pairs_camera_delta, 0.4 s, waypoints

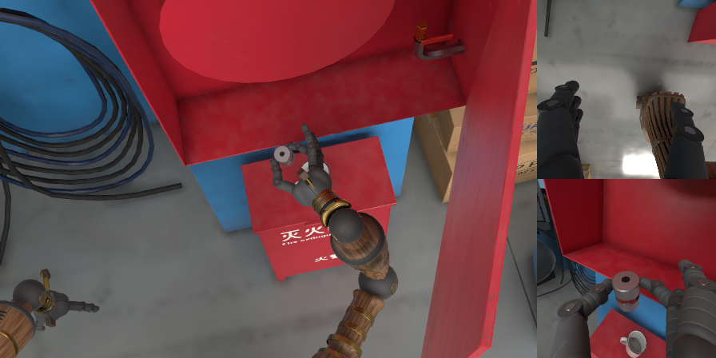R 37 -52 1595, -55 -65 52, 73 -68 -7, 33, tips 0 -27 145, 23 79 145, 0 24 147, -23 78 144. L -544 365 1865, 11 37 92, 98 -21 -3, 126, tips 0 76 145, 23 -74 147, 0 -74 147, -23 -74 147. Camera 1929, -11 -37 -92

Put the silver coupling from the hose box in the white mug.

R: position x=+36 y=+63 z=+68 rotation rx=-5.1 ry=+7.6 rz=-10.0 grip=-14 thumb thumb_x=+0 thumb_y=+14 thumb_z=-4 index index_x=+0 index_y=-2 index_z=+1 middle middle_x=+0 middle_y=-21 middle_z=-7 ring ring_x=+0 ring_y=+0 ring_z=+0 | L: position x=+0 y=-1 z=+0 rotation rx=+0.0 ry=-0.1 rz=+0.0
